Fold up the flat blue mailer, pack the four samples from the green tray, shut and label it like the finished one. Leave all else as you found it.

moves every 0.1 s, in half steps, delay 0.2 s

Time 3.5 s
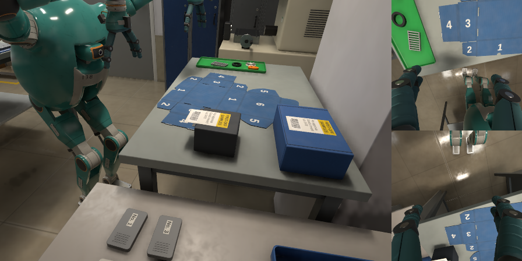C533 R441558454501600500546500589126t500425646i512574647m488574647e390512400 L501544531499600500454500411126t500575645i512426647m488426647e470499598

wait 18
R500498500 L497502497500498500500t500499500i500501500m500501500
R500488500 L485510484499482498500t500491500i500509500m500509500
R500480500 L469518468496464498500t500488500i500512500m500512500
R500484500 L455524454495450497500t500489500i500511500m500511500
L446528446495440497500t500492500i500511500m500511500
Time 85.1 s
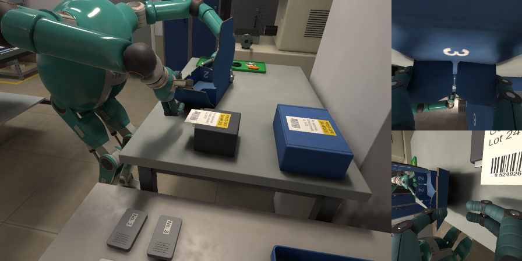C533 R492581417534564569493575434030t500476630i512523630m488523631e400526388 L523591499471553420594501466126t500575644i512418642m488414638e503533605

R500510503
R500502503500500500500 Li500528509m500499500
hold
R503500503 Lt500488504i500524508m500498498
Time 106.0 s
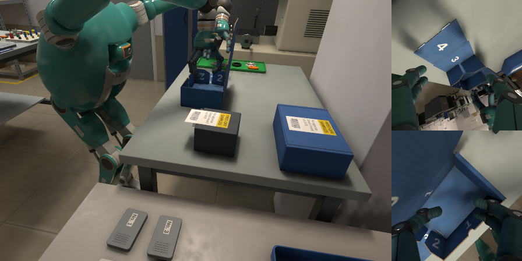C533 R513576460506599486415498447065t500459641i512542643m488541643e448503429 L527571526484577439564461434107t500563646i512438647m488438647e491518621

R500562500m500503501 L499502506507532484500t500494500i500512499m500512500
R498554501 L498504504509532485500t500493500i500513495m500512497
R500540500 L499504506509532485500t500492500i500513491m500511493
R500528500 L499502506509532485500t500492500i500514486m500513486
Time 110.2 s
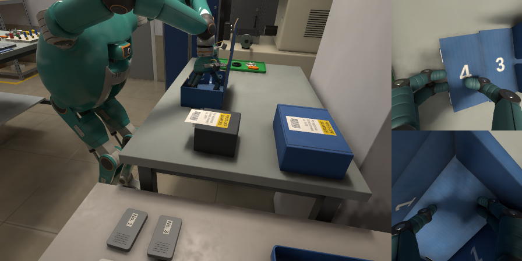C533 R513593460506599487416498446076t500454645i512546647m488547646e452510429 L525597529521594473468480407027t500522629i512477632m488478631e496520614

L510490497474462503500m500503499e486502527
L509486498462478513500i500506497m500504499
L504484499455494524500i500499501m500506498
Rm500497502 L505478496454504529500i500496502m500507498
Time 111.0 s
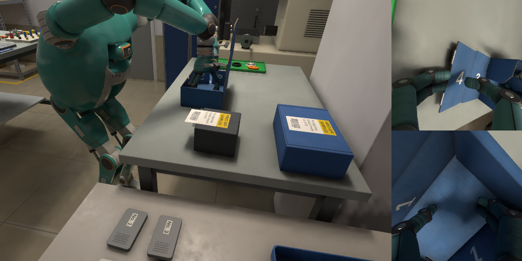C533 R513593460506599486416498446076t500453646i512546647m488546647e452510429 L527590528509580440506440420025t500521629i512481629m488477631e489523627

Ri500498500 L497482477490528510500i500499501
Rt500502500m500495501 L497490484492518506500
Rt500501501i500502500m500495501 Lm500501500
Rt500500501m500496501 L503500497500500500500m500500501
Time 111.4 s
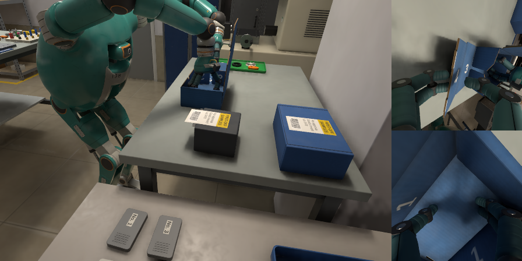C533 R514593460507599487416499446073t500455645i512542647m488548645e452510429 L525584523490574433497433426023t500521629i512479631m488483630e492526624

Rt500499501i500502500 Lm500499501
Ri500502500 L502502496500502500500m500499500
L498500488489512496500m500499500
Rt500499501m500497502 L496500483481520492500m500499500
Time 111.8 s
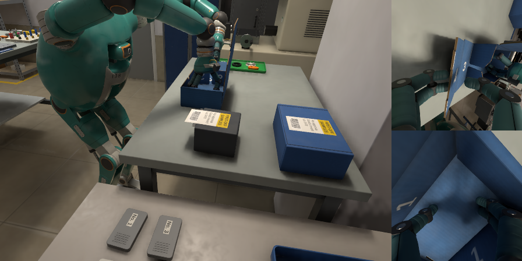C533 R514593460507599487416499446074t500455645i512544647m488548645e451510428 L525584523489573433496432427023t500521629i512479631m488482631e492526624

L499508486488514494500
L500512490499504498500
L499500486
L498482478497500500500
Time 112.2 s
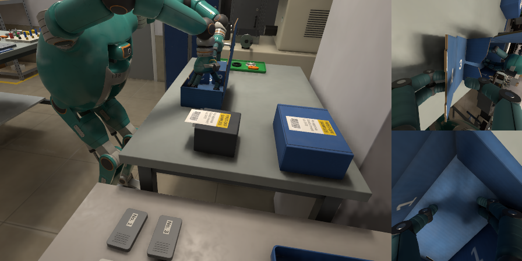C533 R514593460507599487416499446074t500455645i512545647m488548645e451510428 L524584520485567428486426434024t500521629i512479631m488480631e493529623

L500474477496500498500
L498474478499500496500
Rt500498500 L498474478499500493500i500501500m500500499e501480492
L498476478499500493500
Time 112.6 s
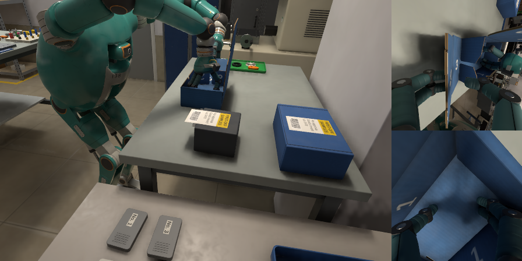C533 R514593460507599487416499446074t500455645i512545647m488548645e451510428 L523580516486567427485426435025t500521629i512479631m488480631e494527622

L497474474498500494500
L496470467497500493500i500501499
L495470465498500491500
L495472465498500491500m500500501
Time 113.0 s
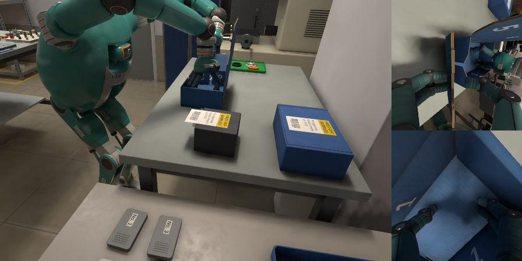C533 R514593460507599487416499446075t500455645i512545647m488548645e452511428 L522574511489567426481426436025t500521629i512479631m488479630e494524620

L494478461498500491500i500502499
L493482457500500490500
L492482455498500488500
L492484452497500490500
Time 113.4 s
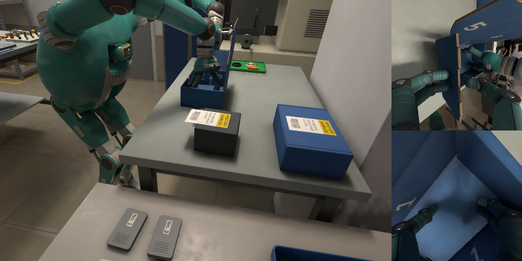C533 R514593460507599487416499446075t500455645i512545647m488548645e452511429 L520568503494566425476427437025t500522629i512479631m488479631e496521615

L494494454497500493500
L493502457495500497500
L494504458495502497500i500499500e511494473
L493506459495502497500
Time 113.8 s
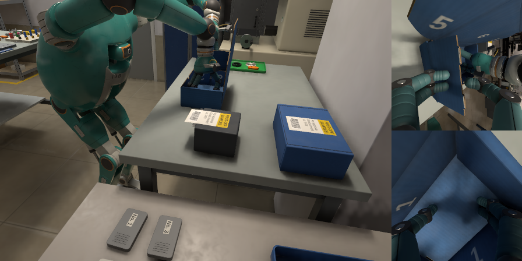C533 R514593460507599487416499446075t500455644i512545647m488548645e452511429 L517565493499565424470427438024t500522629i512480630m488479631e499519609

L495512463496500495500
L497522474
L503524497499500498500m500501500
L507526518502500499500m500501500
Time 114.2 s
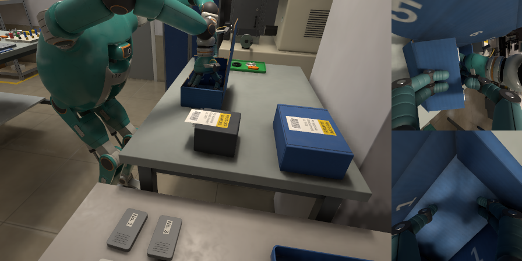C533 R514593460507599487416499446075t500455644i512545647m488548645e452510429 L516567485500563422468426441025t500522629i512479630m488479630e501519603

L509524524509496495500
L508522517518494493500
L515524506527492491500m500497502
L520528499534490491500m500496502
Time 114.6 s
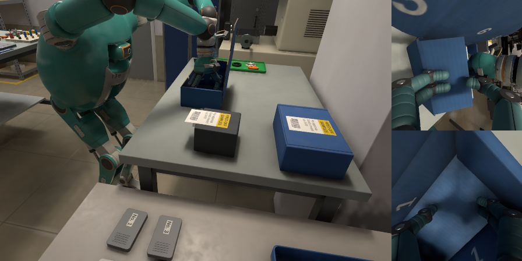C533 R514593460507599487416499446075t500455644i512545647m488548645e452510429 L516571489503566425466430437023t500522629i512479630m488482629e500517604

L521524506532488489500t500500501m500496503e502466458
L517522517527490489500m500495503e497470471
L515520521521492488500m500495503e496478483
L512518518520492489500e497482484
